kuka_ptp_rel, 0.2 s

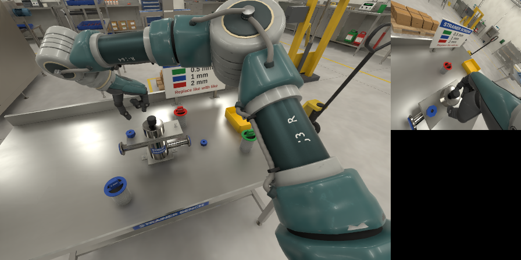R joints 118 5 -108 78 -89 105 -55, 574 23 222, 0 0 -100, 49 -87 0, 23, tips 15 20 124, 15 73 125, 6 43 74, -10 40 66, -22 39 60. Torso joints 669. Base. Camera 133 -27 517, 70 -23 -68, -31 -95 0

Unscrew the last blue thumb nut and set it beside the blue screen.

PTP_REL {A1 -2.65, A2 -5.24, A3 -0.56, A4 -5.48, A5 0.97, A6 1.31, A7 4.35}
